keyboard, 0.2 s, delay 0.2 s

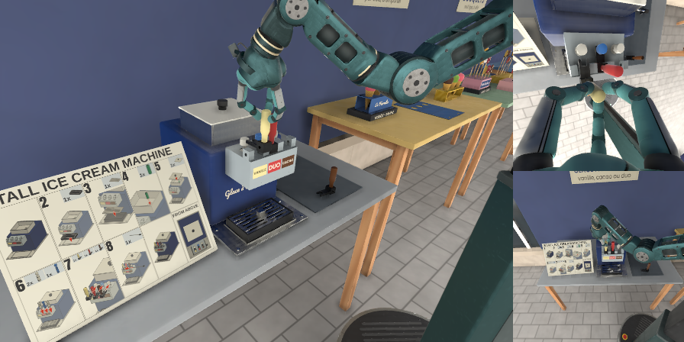R 33 222 693, 15 91 39, 97 -20 11, 17, tips 0 -17 152, 13 8 152, -17 10 152. Base. Camera 1312, 2 47 88, 100 -5 0

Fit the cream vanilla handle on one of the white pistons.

> a5 f7 w6 x15
